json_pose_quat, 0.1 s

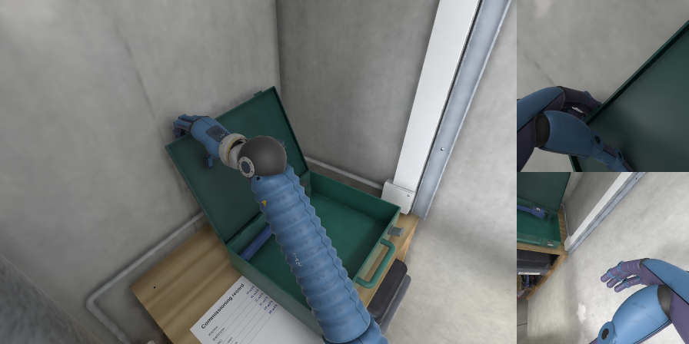R 437 48 528, 0 0 -100, 100 0 0, 116, tips 15 -27 139, 23 111 142, 6 111 142, -11 111 137. L 976 765 305, 52 54 -66, -47 -47 -75, 75, tips 15 3 142, 23 -86 142, 6 -86 142, -10 -87 138. Camera 412 611 656, 79 3 -62, -5 -99 -11
{"right": {"position": [0.437, 0.048, 0.528], "rotation": [0.000, -0.707, -0.707, 0.001], "gripper": 0.116, "thumb": [0.015, -0.027, 0.139], "index": [0.023, 0.111, 0.142], "middle": [0.006, 0.111, 0.142], "ring": [-0.011, 0.111, 0.137]}, "left": {"position": [0.976, 0.765, 0.305], "rotation": [0.381, -0.844, 0.346, -0.153], "gripper": 0.075, "thumb": [0.015, 0.003, 0.142], "index": [0.023, -0.086, 0.142], "middle": [0.006, -0.086, 0.142], "ring": [-0.010, -0.087, 0.138]}}

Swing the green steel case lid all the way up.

{"right": {"rotation": [0.000, -0.707, -0.707, 0.000]}, "left": {"position": [0.976, 0.765, 0.309], "rotation": [0.379, -0.845, 0.345, -0.154], "thumb": [0.015, 0.005, 0.142], "index": [0.023, -0.087, 0.142], "middle": [0.006, -0.088, 0.142]}}
